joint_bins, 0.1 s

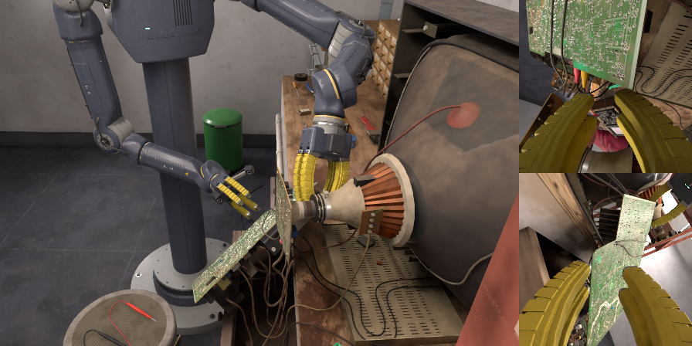R joints -4 -1 -46 79 -104 -53 -113, 493 60 -2, 99 10 14, -7 -47 88, 36. L joints 71 25 -76 76 -130 67 -157, 783 73 186, 41 -38 -83, 21 92 -32, 23. Camera 1323 -325 685, -75 38 -54, 45 89 0

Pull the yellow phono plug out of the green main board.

130 128 128 126 128 128 129 81 128 128 128 128 128 128 128 50
